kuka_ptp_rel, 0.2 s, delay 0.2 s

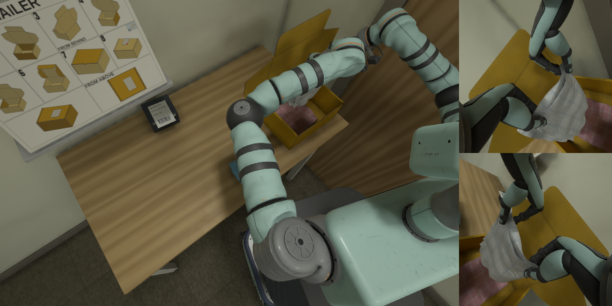R joints 64 55 -31 99 102 -93 35, 558 -180 303, 3 2 -100, 76 65 3, 0, tips 13 30 105, 19 42 105, 3 43 106. L joints 93 18 -58 87 88 -120 117, 526 -87 305, 3 1 -100, -100 4 -3, 0, tips 12 -29 105, 14 -42 105, 4 -42 106. Torso joints 266. Base. Camera 85 351 897, 39 -16 -91, -31 -95 3

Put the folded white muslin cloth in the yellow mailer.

R: PTP_REL {A1 -0.26, A2 -0.07, A3 0.21, A4 -0.68, A5 0.08, A6 0.21, A7 -0.82}
R: GRIP(0.0)
L: PTP_REL {A1 0.08, A2 -0.61, A3 -0.03, A4 -1.14, A5 -0.44, A6 0.43, A7 -0.71}
L: GRIP(0.0)
SET_base({forward -39.0, left 9.6, turn_left 5.81})
